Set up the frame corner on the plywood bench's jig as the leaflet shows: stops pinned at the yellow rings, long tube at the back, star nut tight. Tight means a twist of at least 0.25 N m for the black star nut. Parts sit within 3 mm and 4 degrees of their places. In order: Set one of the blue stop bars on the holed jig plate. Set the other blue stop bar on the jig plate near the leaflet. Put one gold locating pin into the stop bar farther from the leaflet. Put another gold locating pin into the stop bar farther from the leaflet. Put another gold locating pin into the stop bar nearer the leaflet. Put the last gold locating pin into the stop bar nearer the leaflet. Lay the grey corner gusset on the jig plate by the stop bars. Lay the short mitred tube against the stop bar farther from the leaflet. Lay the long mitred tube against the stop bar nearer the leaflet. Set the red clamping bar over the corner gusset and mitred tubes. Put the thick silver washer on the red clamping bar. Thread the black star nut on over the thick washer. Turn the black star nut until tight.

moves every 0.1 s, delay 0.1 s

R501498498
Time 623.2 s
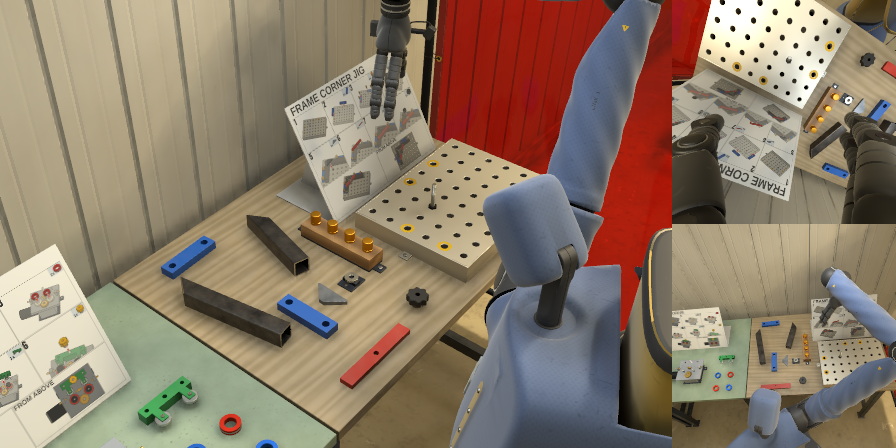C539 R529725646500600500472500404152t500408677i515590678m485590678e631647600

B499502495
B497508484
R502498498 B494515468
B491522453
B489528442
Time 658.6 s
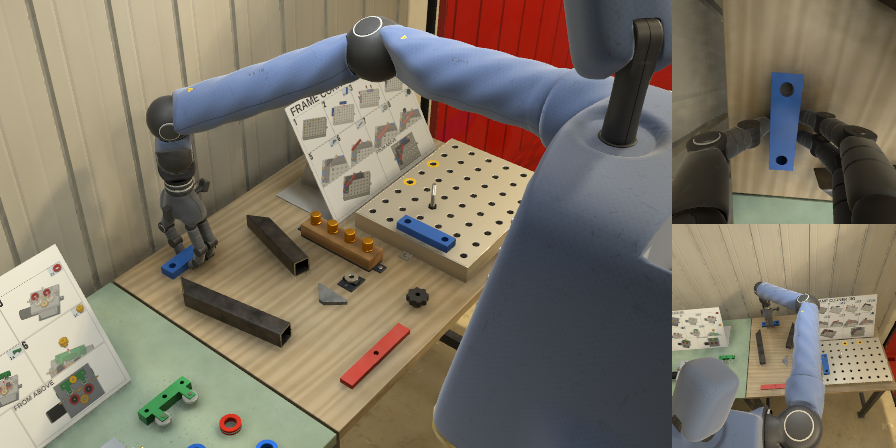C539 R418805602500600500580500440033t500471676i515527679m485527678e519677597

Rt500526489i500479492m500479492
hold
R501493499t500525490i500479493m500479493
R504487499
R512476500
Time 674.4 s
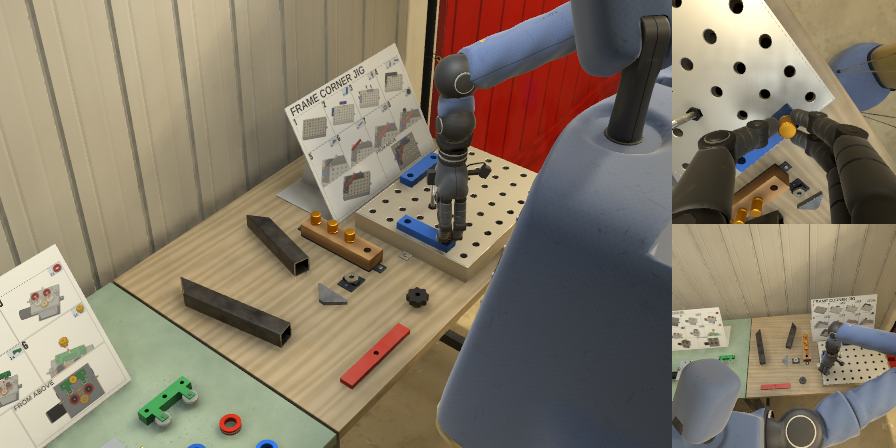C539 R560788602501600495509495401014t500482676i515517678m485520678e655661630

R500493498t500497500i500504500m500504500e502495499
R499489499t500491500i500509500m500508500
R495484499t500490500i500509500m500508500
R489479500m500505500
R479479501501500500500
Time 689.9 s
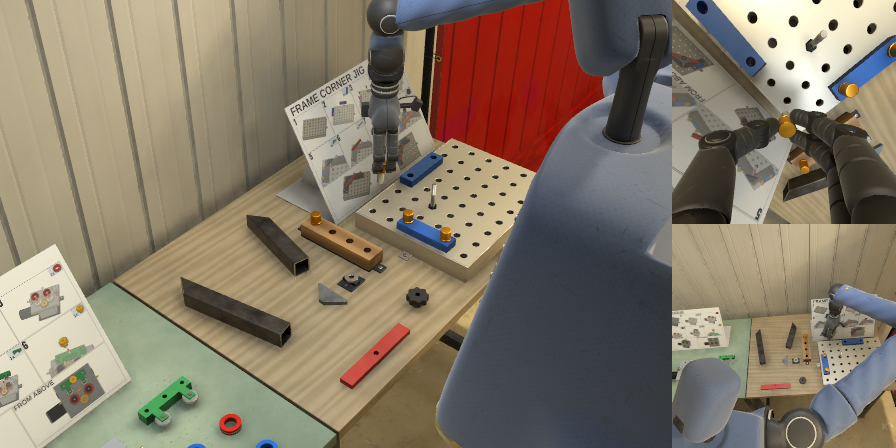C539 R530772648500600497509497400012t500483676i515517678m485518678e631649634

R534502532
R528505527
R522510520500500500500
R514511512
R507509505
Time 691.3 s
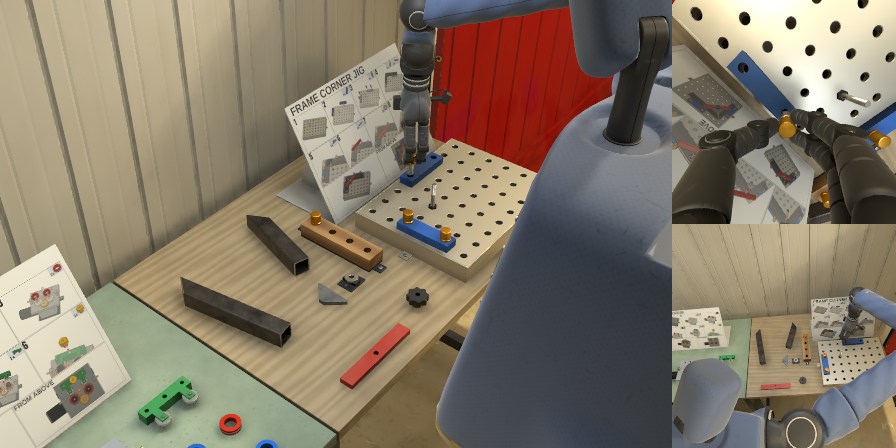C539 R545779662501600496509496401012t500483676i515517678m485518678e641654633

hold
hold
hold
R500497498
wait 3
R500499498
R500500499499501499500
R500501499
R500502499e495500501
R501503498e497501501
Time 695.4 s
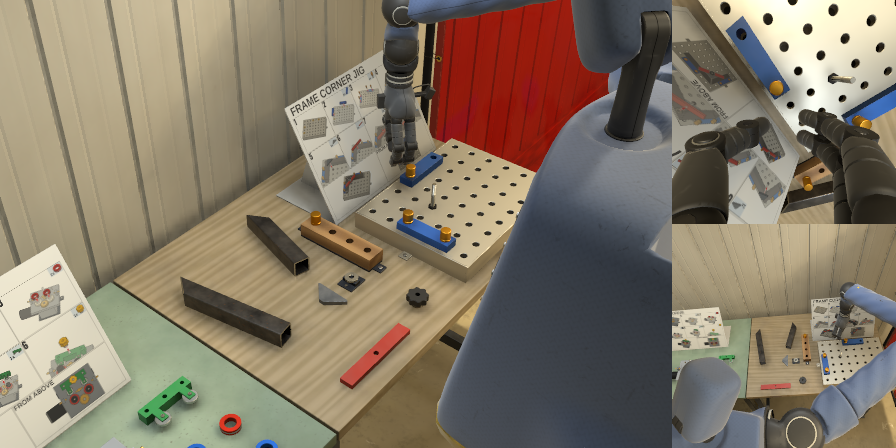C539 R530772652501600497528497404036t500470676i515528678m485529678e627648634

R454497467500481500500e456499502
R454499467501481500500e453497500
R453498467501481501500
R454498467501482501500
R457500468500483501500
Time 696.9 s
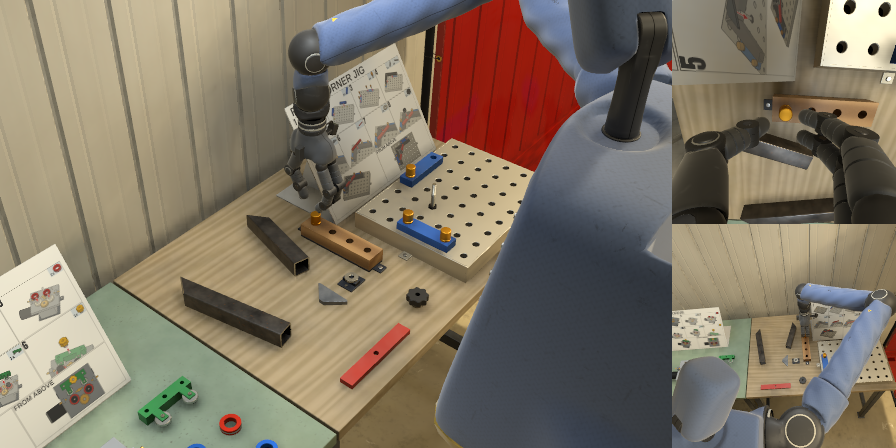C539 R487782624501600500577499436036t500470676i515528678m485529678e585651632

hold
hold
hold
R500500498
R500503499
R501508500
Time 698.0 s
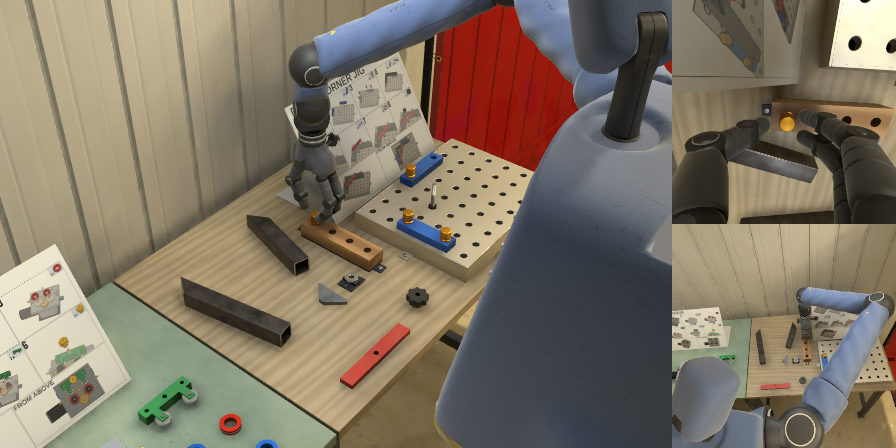C539 R488792625501600499577498436036t500470676i515528678m485529678e583657632

R501507499e498503500
R500502499
hold
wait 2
Rt500508500i500492500m500491500
Rt500511500i500489500m500488500
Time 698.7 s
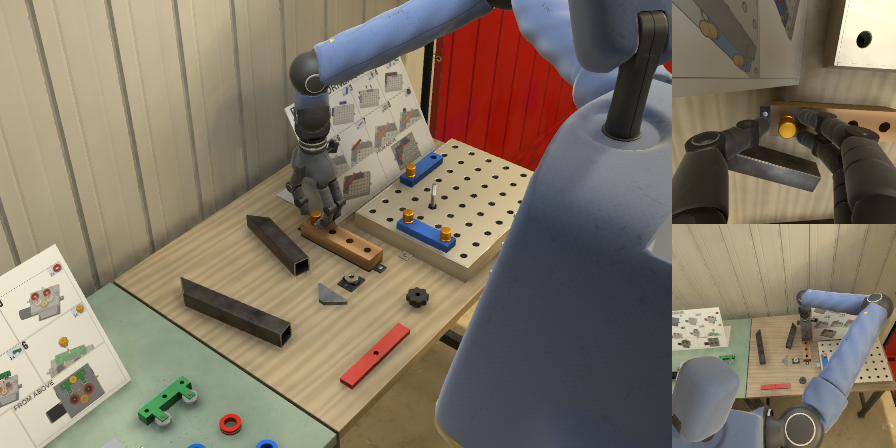C539 R488795625501600500577499436033t500471676i515527678m485527678e583657632

R500499498t500511500i500488500m500488500
Rt500501500i500499500m500498500
Rt500504499i500497499m500496499
Rt500508497i500495498m500494497
R500496499t500509497i500493498m500493497
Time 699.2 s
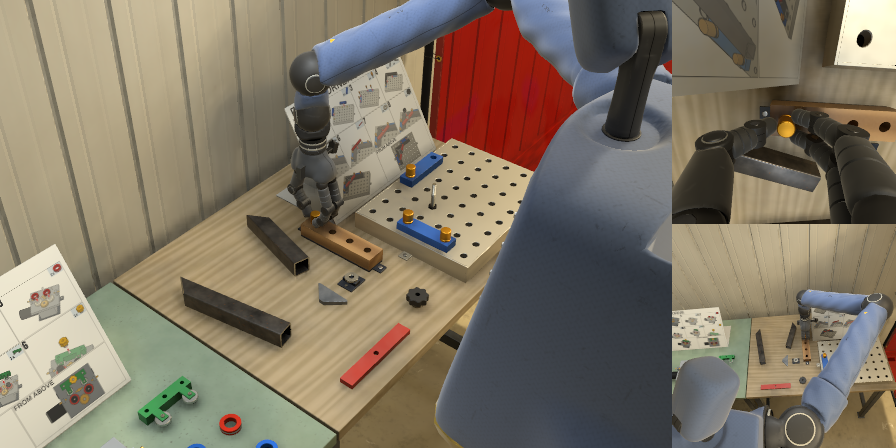C539 R488795625501600500577499436014t500481676i515518678m485518678e583657632

R500491499t500509497i500493498m500492497
R501483499
R501474499
R505465502t500509497i500493498
R512459507t500510496i500492497m500492497
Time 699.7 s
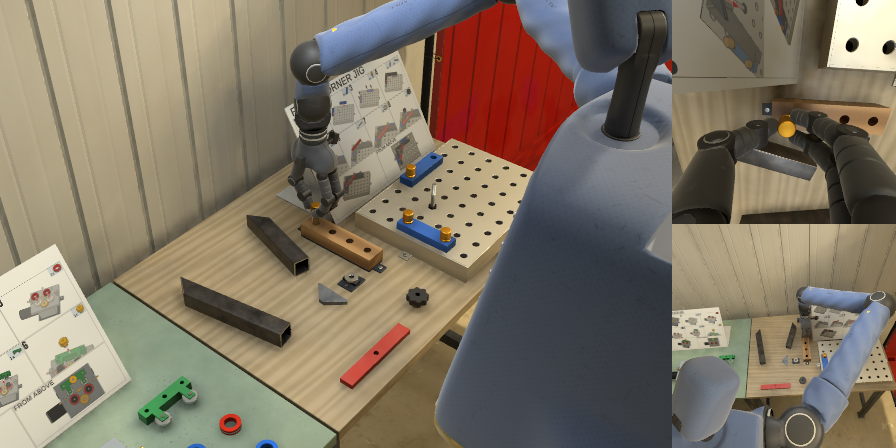C539 R488787625501600500577499436012t500482676i515517678m485517677e584654632

R520460514
R528466520e530482503
R535476526
R541486531
R545494534499500499500
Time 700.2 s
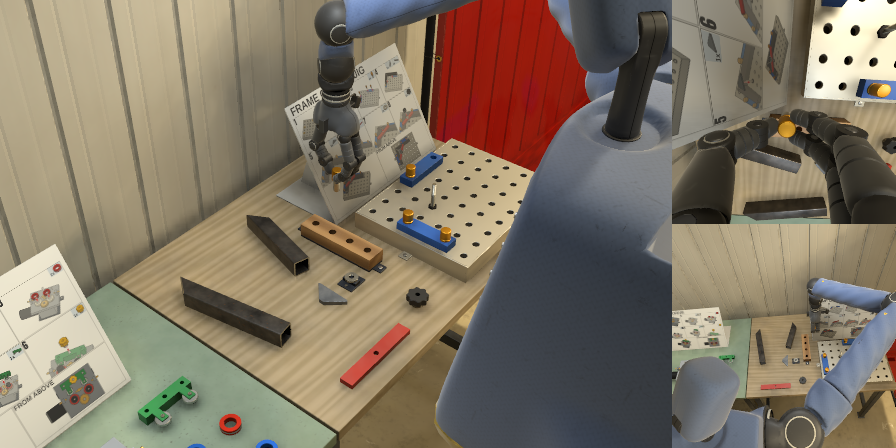C539 R504770638501600500577499436012t500482676i515517677m485517677e605644634

R546497534e536500501
R545498534500500499500
R544497533500500499500
R545498533
R546498534500500499500
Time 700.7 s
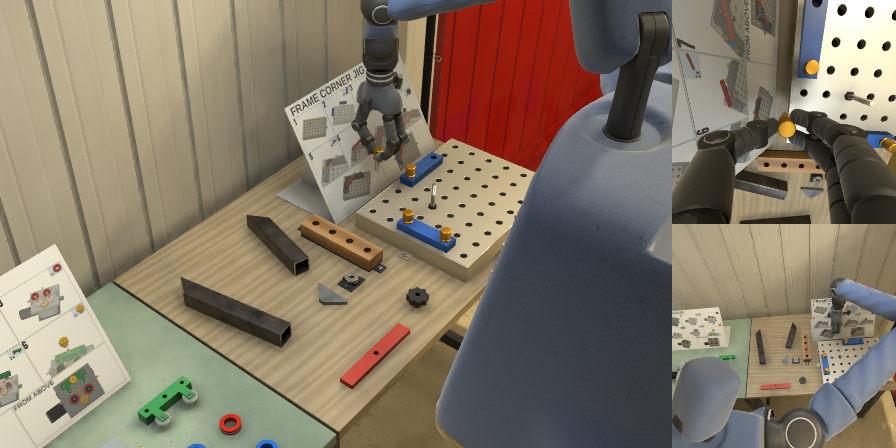C539 R529770657502600498577497436012t500482676i515517677m485517677e627645634

R546498534e528501497
R545498534500500498500
R542500533
R539506529
R532511524
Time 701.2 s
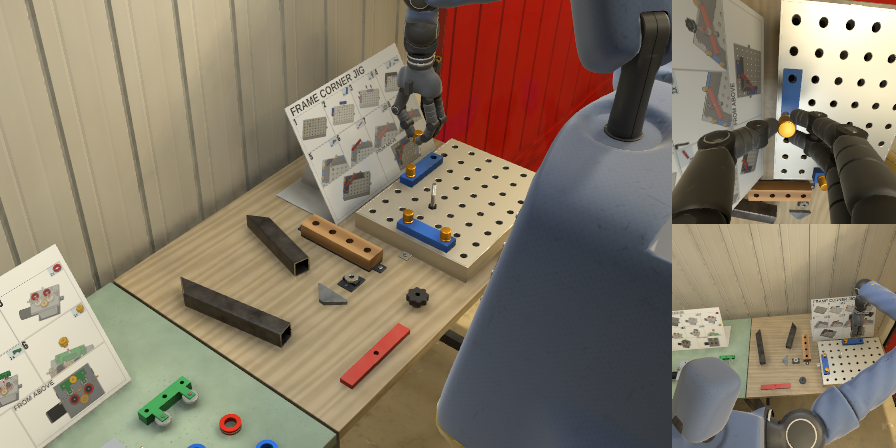C539 R553771675503600497577496436012t500482676i515517677m485517677e642647632

R524515517
R515515511
R508511505
R503505501
R501501498
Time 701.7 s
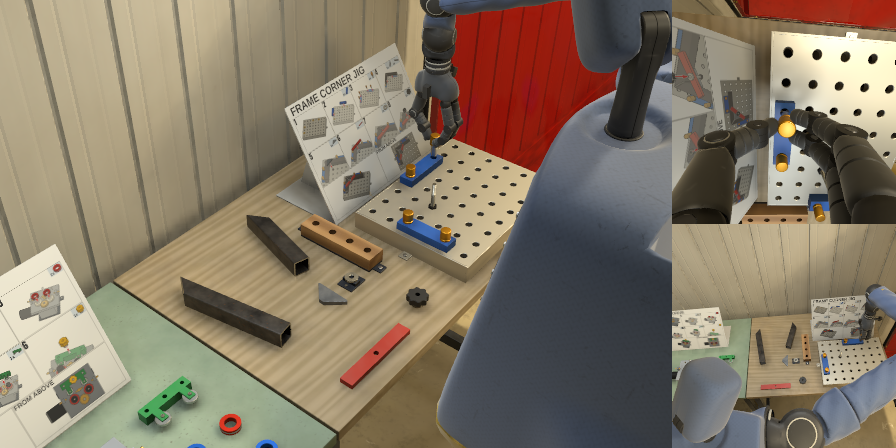C539 R561779681504600497577495436012t500482676i515517677m485517677e645651632

hold
hold
hold
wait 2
R499499499500500499500
R499501499
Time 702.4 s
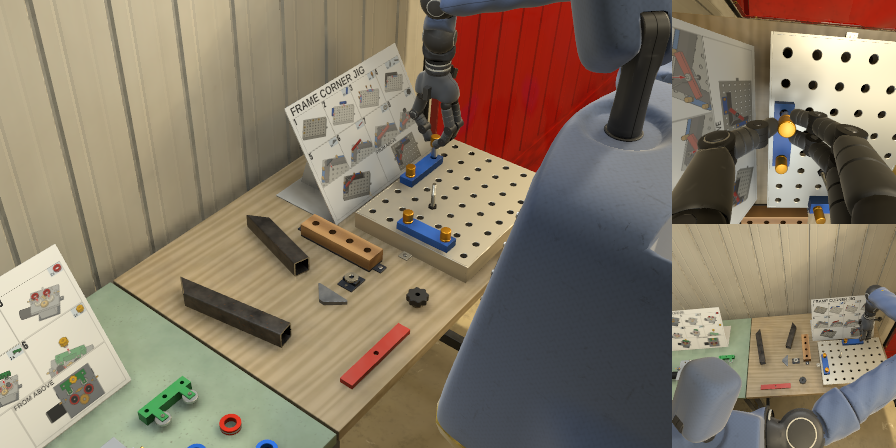C539 R561779681504600497577496436012t500482676i515517677m485517677e644651632

R499502499e490500502
R500503498
R500502498500500500500
R500503498
R500503499
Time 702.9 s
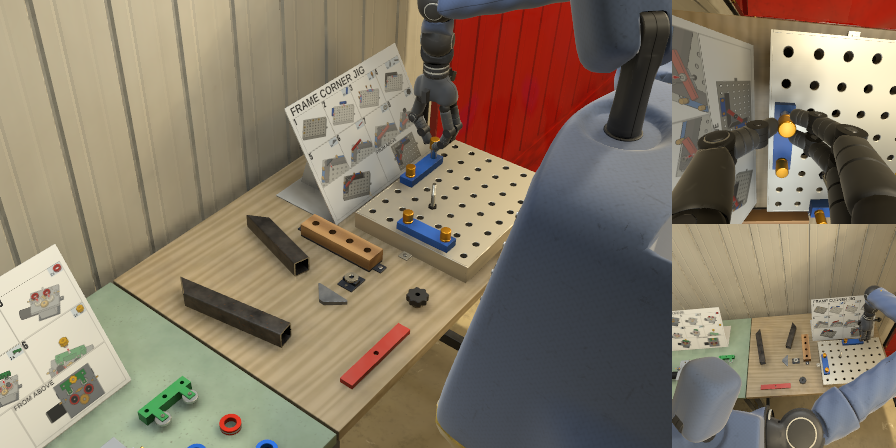C539 R561781681505600497577495436012t500482676i515517677m485517677e643651632

R500503499
R500503498
R500503498
R501503498
R501503499
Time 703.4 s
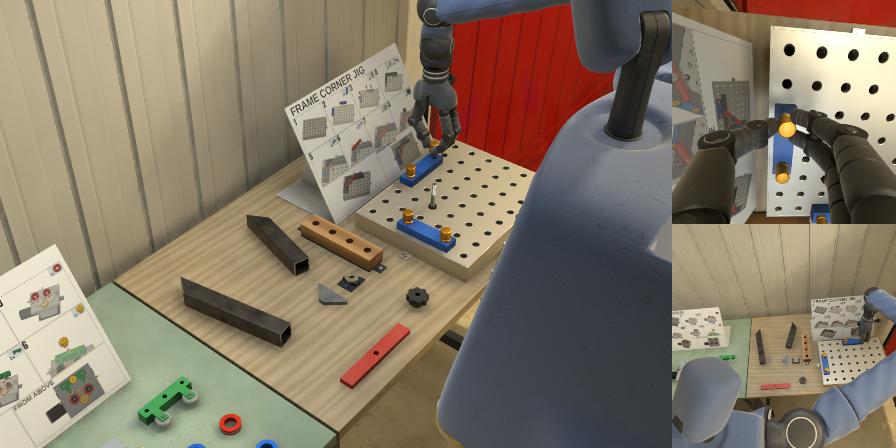C539 R560785681505600497577495436012t500482676i515517677m485517677e642652632

R501503499
R500503498
R500503498
R500503499
R500502499
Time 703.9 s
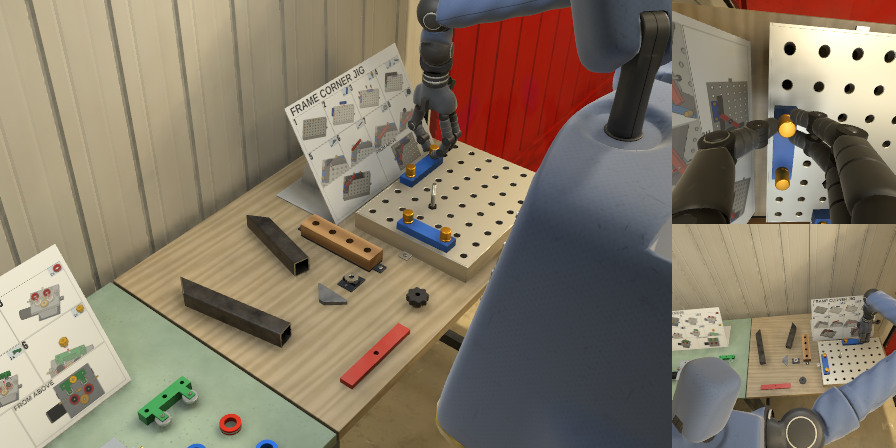C539 R561787681505600497577495436012t500482676i515517677m485517677e641653633

R500500498
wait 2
Rt500507498i500493498m500494499
Rt500502499i500498499m500498499
R500497498t500499500i500501500m500501500
R500496498t500498500i500502500m500502500
R500492499t500497500i500503500m500503500
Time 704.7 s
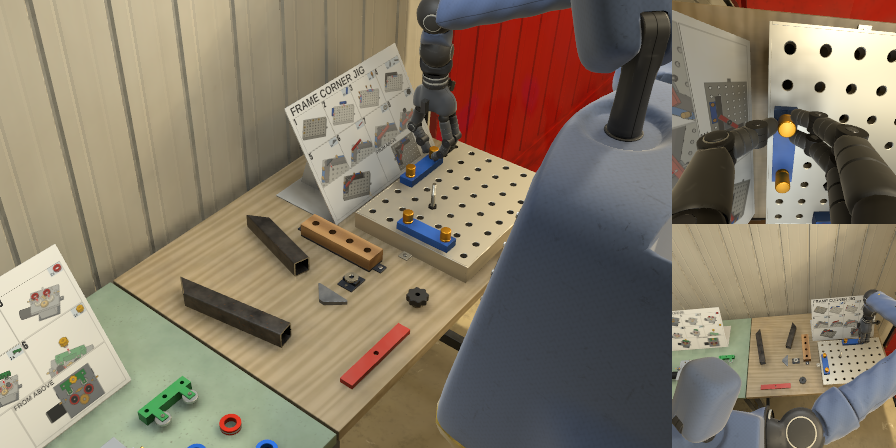C539 R561788681505600497577495436015t500481676i515519678m485519678e641653633

R501487499t500496500i500504500m500504500
R500481498t500492500i500509500m500508500
R500477498i500507500
R500479498
R500485499
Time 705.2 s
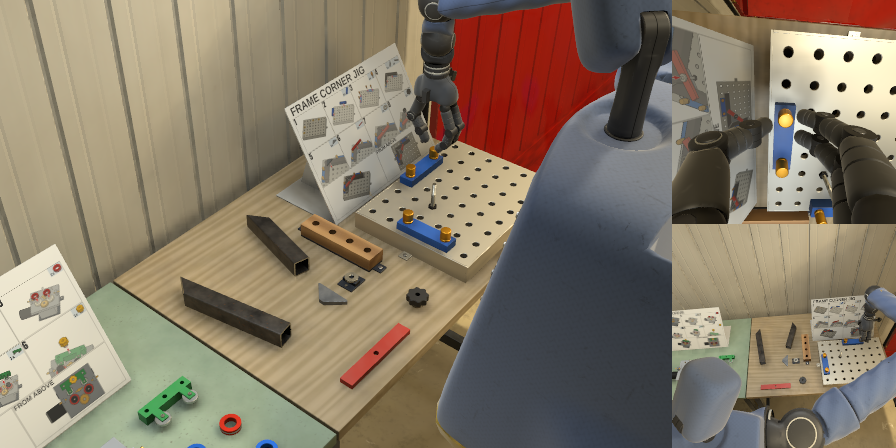C539 R561779681504600497577495436032t500472676i515527678m485527678e644651632

R500492499
Rt500499500
R500498498
hold
Rt500499500i500501500m500501500
Rt500491504i500509503m500509503
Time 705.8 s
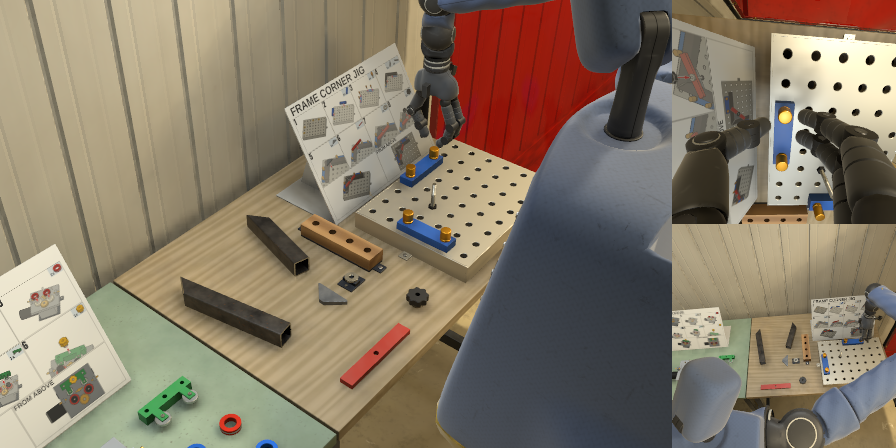C539 R561777681505600497577495436034t500471676i515527678m485527678e644650632

Rt500473507i500526505m500526505
Rt500451503i500547503m500547503
Rt500448497i500548498m500548498
Rt500466495i500533496m500534496
Rt500483495i500521495m500521495
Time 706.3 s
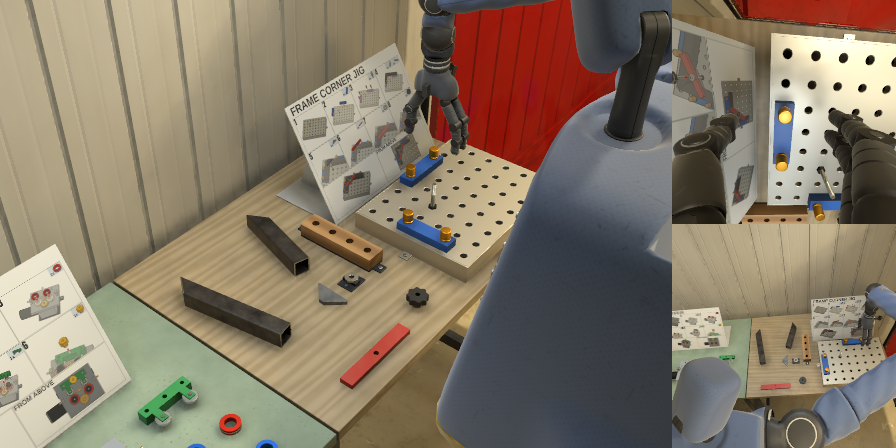C539 R561777681505600497577495436135t500418680i515576682m485576682e644650632

Rt500492497
hold
R500498498t500503500i500496500m500497500
R498495494500498500500t500513500i500488500m500488500e495498501
R495491489500496500500i500488500m500488500e498495500
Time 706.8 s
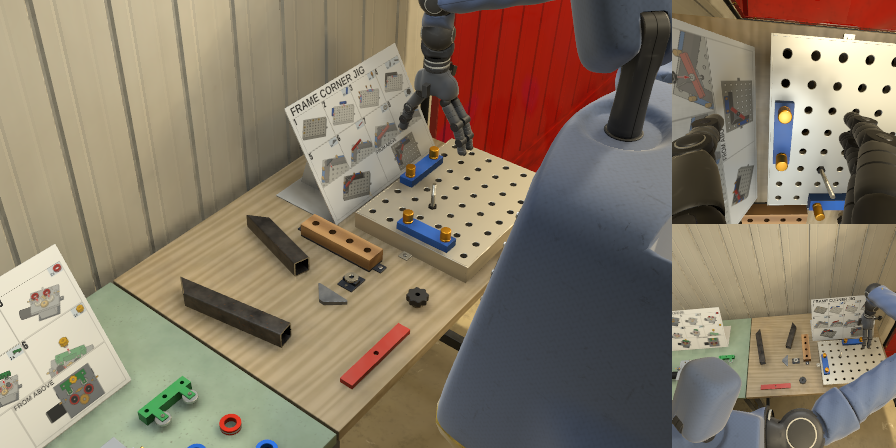C539 R560777680505600497577494437149t500413677i515584679m485585679e644649632

R489488480500493500500t500511499i500489499m500490499e498495500
R485487471500490500500t500507500i500489500m500490500e497495500
R478489461500487500500t500507500i500488500m500489500e493495501
R474494454500484500500t500506500i500488500m500488500e489497502
R472496450500481500500t500506500i500488500m500489500e484498503
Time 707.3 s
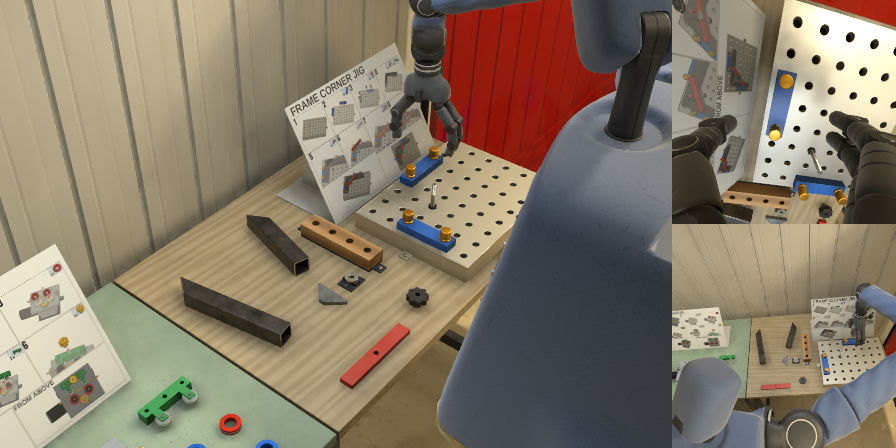C539 R550772664505600499589495454116t500428677i515565678m485567678e642646632

R472498448500481501500t500507500i500488500m500489500e482498503
R471498448499481501500t500508500i500488500m500488500e480497503
R471498447499481501500t500509500i500490500m500488500e477497503
R471499447499481501500t500509500i500495500m500495500e475498503
R470498448499481501500t500509500i500497500m500495500e470495502
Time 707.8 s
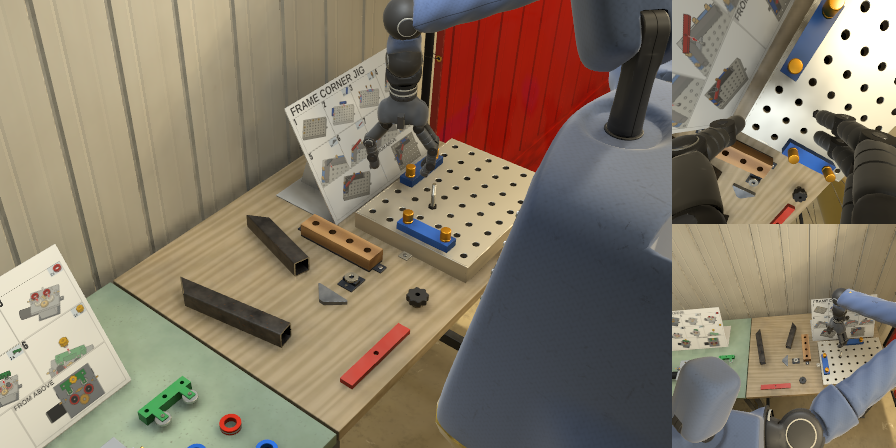C539 R536772639504600500599496485090t500438677i515550678m485551678e633644633

R471498448499481501500t500509500i500498500
R471498448499481501500t500498500i500499500m500499500
R471498448499481501500t500502500i500496500m500496500
R471499448499481501500t500503500i500499500m500499500e459497499
R471501447499481501500t500504500e458496498
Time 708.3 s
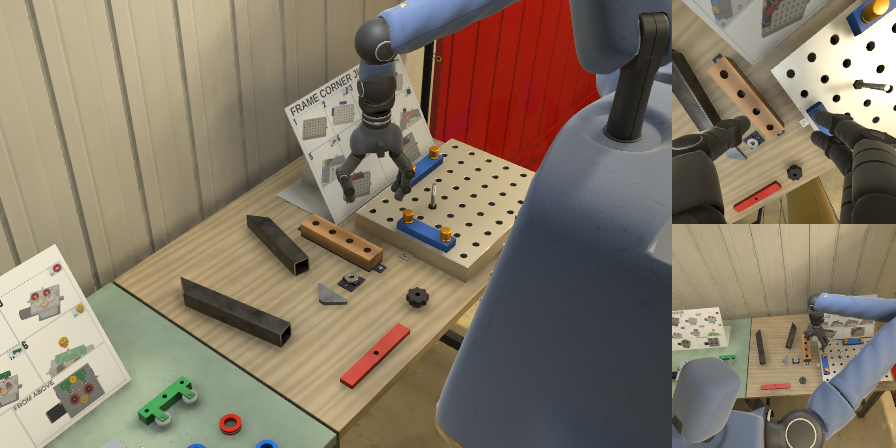C539 R520772612503600501598497521081t500444677i515547678m485548678e615641634

R471503447499481501500t500505500e455498496
R471510448499481501500t500503500i500498500m500498500e453506495
R471517449499481501500t500507499i500495499m500495499e451512494
R472527450499481501500t500501500i500501500m500501500e448519492
R473533451499482501500e448523490
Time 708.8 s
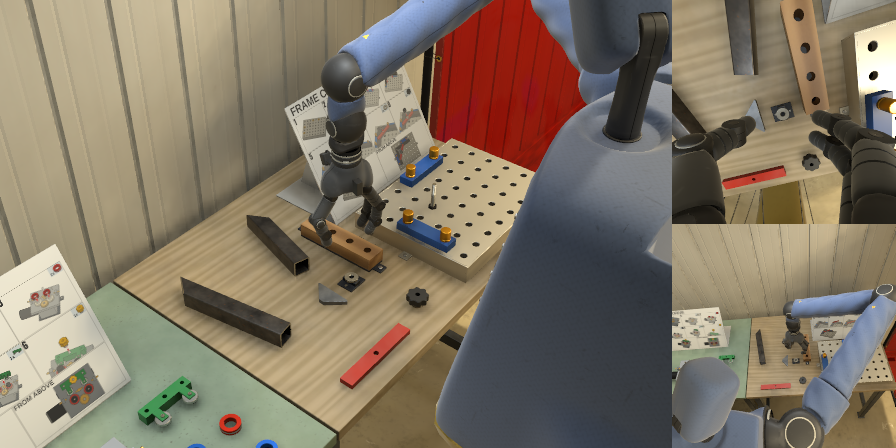C539 R502780582502600500582498557070t500452676i515545678m485545678e582643631

R477534458499485501500e454524489
R482529467499488501500
R488520478500492501500
R493512486500496501500
R497504493500498501500
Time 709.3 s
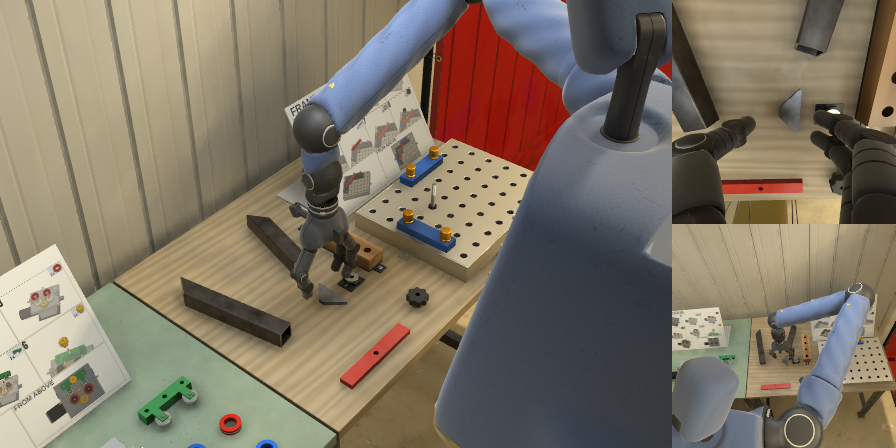C539 R493794568502600500570499572075t500451677i515548678m485548678e565651626

R499500497
hold
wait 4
R501499499
hold
R500499499
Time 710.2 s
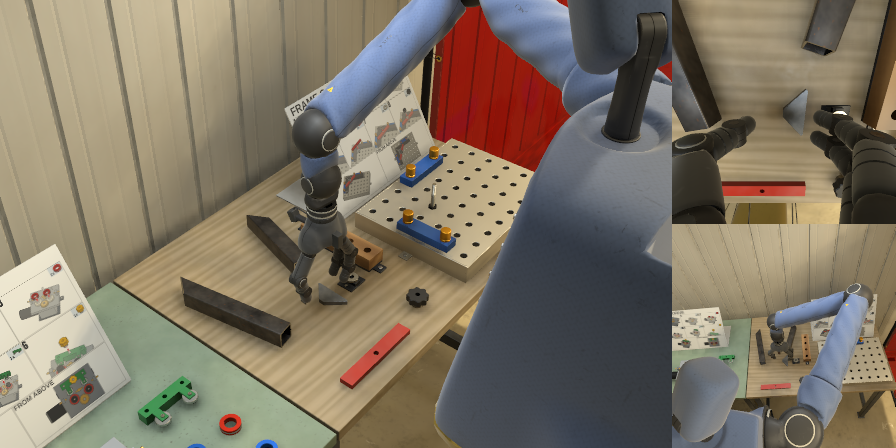C539 R493795567501600500569499572075t500451677i515548678m485548678e563653626

hold
hold
R500502500
R499506500
R499513500
R499518499500499500500
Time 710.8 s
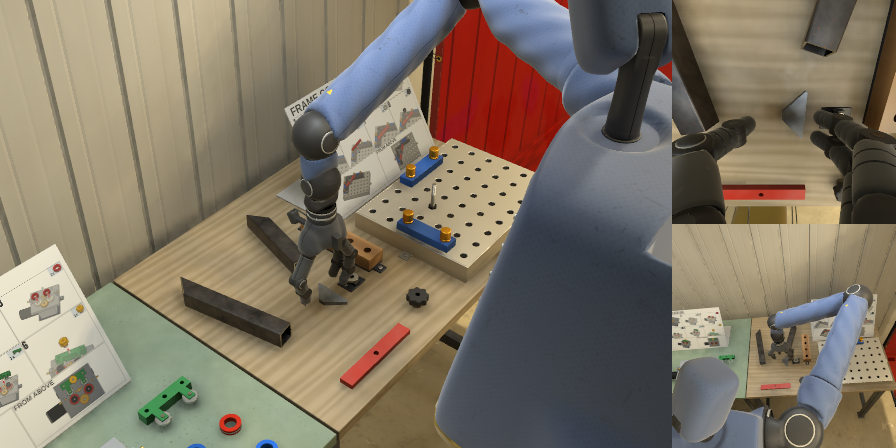C539 R492797567501600500569499572075t500451677i515548678m485548678e563654626

R499518498
R498514498
R497508496
R496503493
R495500492
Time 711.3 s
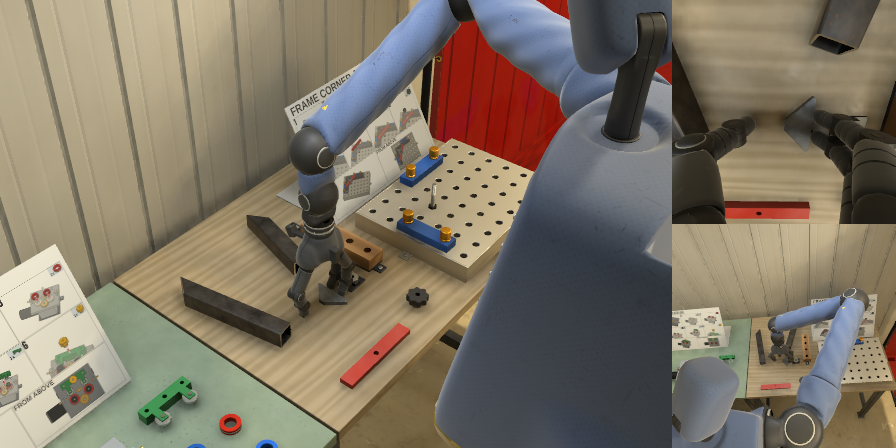C539 R491805567501600500568499573075t500451677i515548678m485548678e560660625

R494499491
R493499491i500499500m500499500
R493499492
R495499494
R497499496i500498500
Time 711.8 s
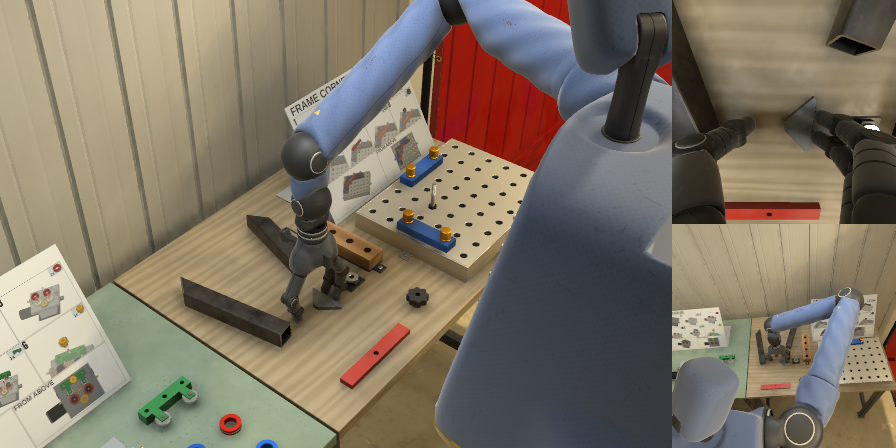C539 R488805563501600500568499573076t500451677i515549678m485549678e555661623

Rm500498500
R501498498
R502495500
R501492500i500499500m500499500e504495502
R501489500i500501500
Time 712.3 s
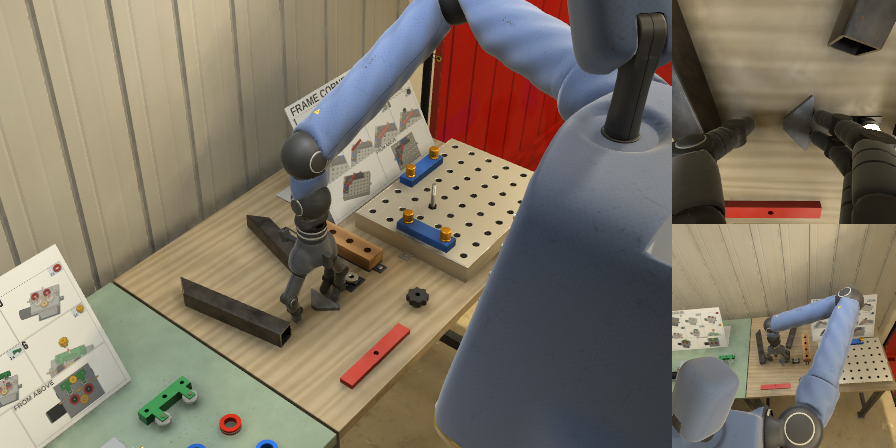C539 R488804563501600500568499573074t500451677i515548678m485548678e556661623

R501487499i500501500m500501500
R501490499
R500491499
hold
R500498499
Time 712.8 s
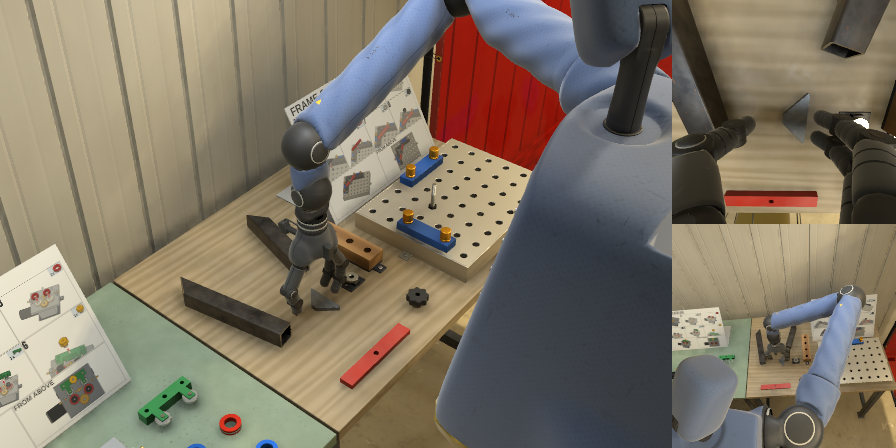C539 R488799563501600500568500573075t500451677i515548678m485548678e557657623

hold
hold
R502498500t500504496i500496496m500496496
R503498501t500509489i500488484m500488484
R503498502t500512484i500487483m500487483
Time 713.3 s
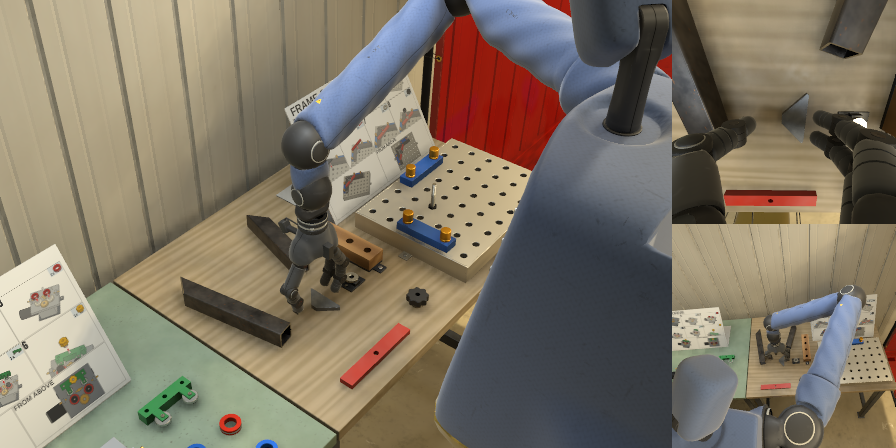C539 R488799564501600500568500573064t500455673i515542673m485542673e558657624

R504498502t500510492i500499500m500499500
R504498503t500504499i500500503m500500503
R504498503t500498501i500498496m500498496
R503498502t500498497i500497492m500497492
R503498501t500501494i500498493m500498493
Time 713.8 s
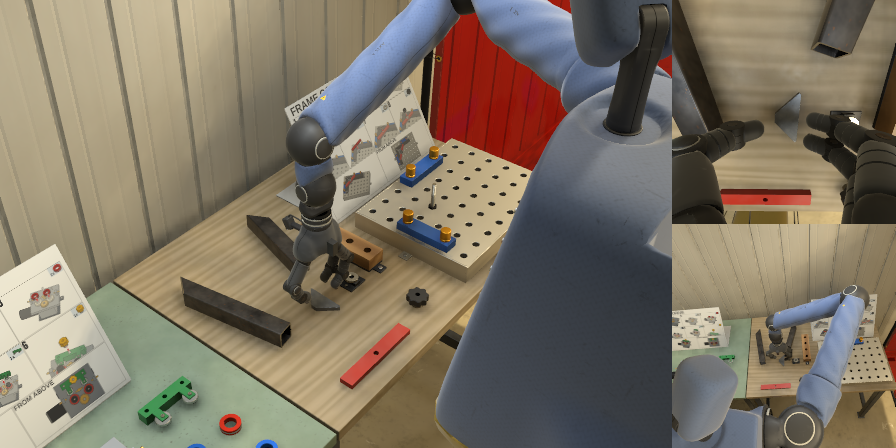C539 R490799566501600500568500573049t500463664i515535664m485535665e560656625

Rt500502498i500501501m500501501
Rt500505498i500498501m500498501
Rt500500498i500499499m500499499
Rt500499502i500498498m500498498
Rt500497501i500500498m500500498
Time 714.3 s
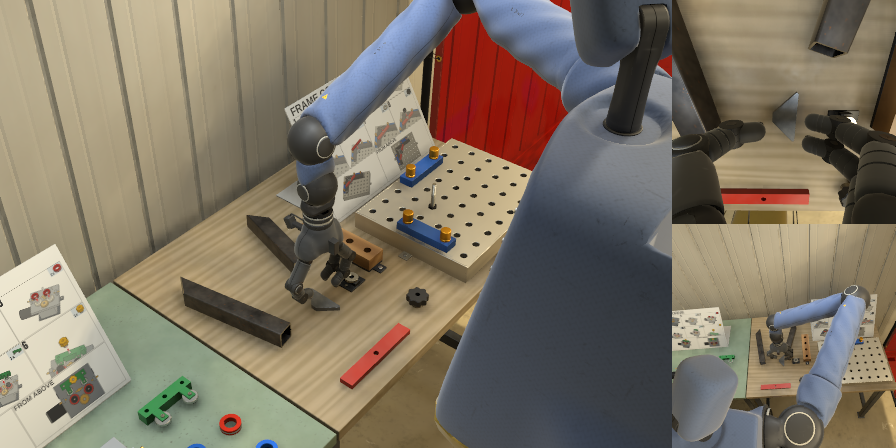C539 R491799566501600500568500573045t500465660i515533661m485533661e561656625

Rt500500499i500500499m500500499
Rt500500497i500501499m500501499
Ri500501500m500501500
R500499499
R500501499
R501504499
R501508499
R500512499
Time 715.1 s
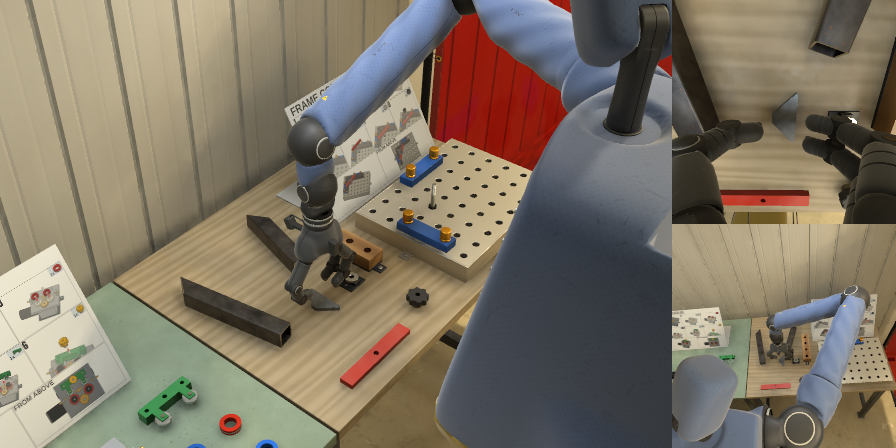C539 R491800566501600500568499573047t500464658i515534660m485534660e561658625

R500515498
R500517498
R500516499
R500512499
R501506499
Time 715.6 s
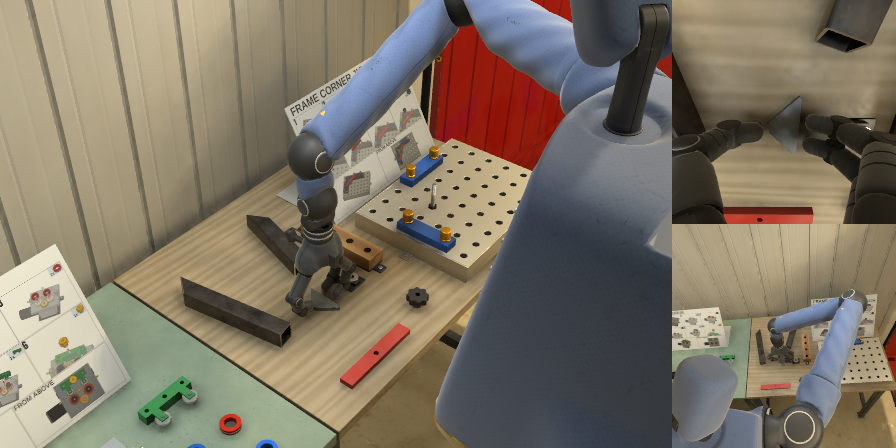C539 R491808566501600500568499573047t500464658i515534660m485534660e559663624

R501503499
hold
hold
Rt500504501i500496501m500496501
hold
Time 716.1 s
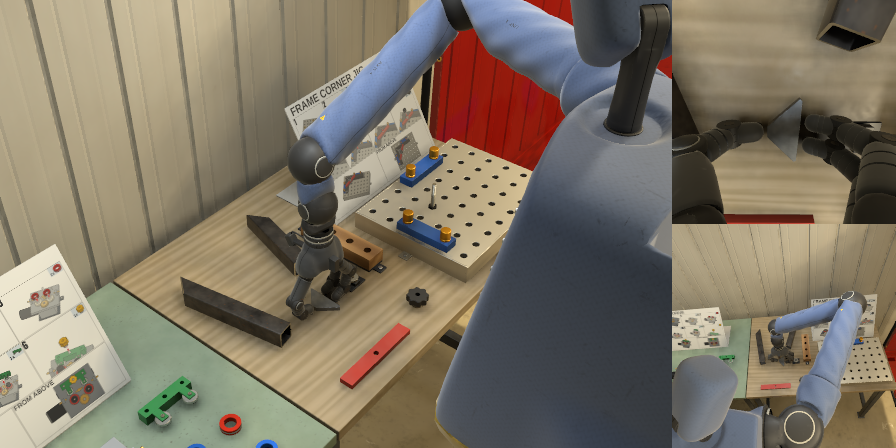C539 R491810566501600500568499573047t500464658i515533659m485533660e559664624

R500501498t500504500i500496500m500495500
R500501498t500506500i500495500m500495500
Ri500495500m500495500
Rm500495500
Rt500500499i500499500m500499500
Rt500504498i500497499m500496499
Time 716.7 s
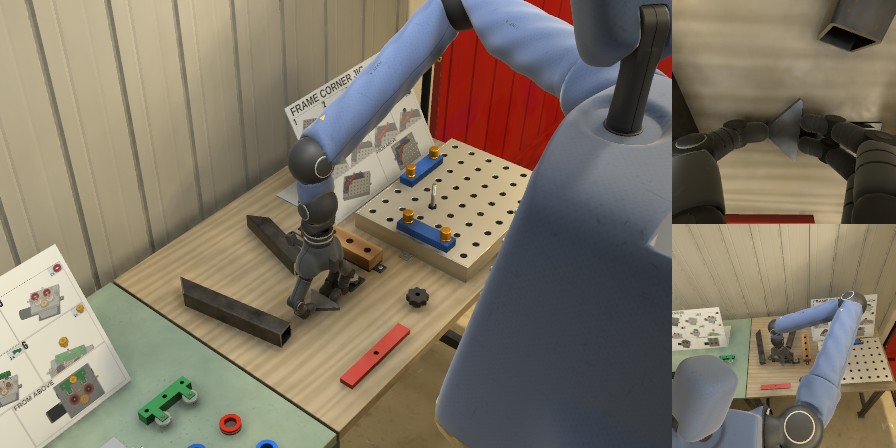C539 R491810566501600500568499573035t500470659i515528660m485527660e559664624

Rt500507496i500494497m500494497
Rt500509496m500493497
Rt500509497i500493498m500492498
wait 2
R501495499i500493498
R503489501
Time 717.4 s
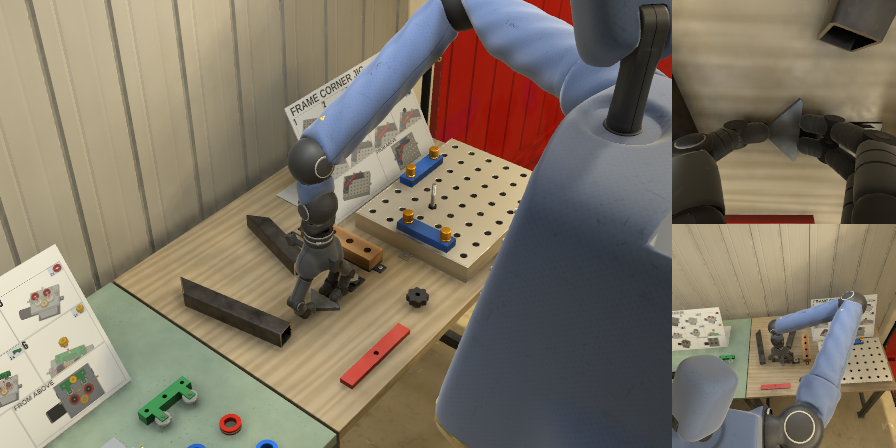C539 R491810566501600500568499573033t500471658i515527659m485527659e560664624

R507479506500502500500
R513470513500505500500
R520461522500507500500
R526457529500509500500
R531455536500511500500e556472514
